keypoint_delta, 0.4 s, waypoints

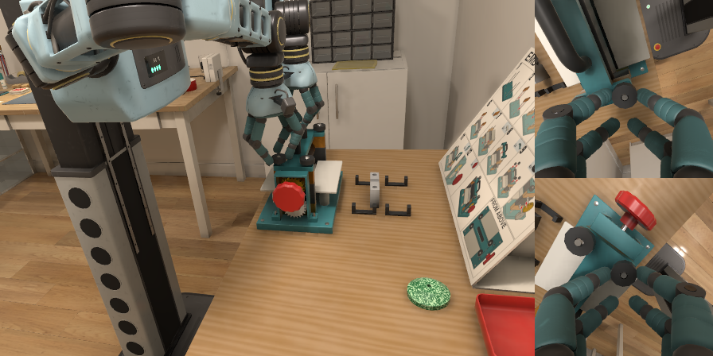R -19 314 708, 0 100 0, -91 0 -42, 24, tips 18 -20 131, 19 20 131, -19 13 129, -19 -14 129. L 41 313 871, 0 100 0, -83 0 56, 24, tips 19 20 131, 19 -20 131, -19 -12 129, -19 12 129. Base. Camera 1257, -5 46 89, 99 10 0

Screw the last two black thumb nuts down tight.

R500500501512500500489500496t500493500i500505500m500509501r500492501 L502499501491501508508501489t500507500i500495500m500490502r500510502 B500500500
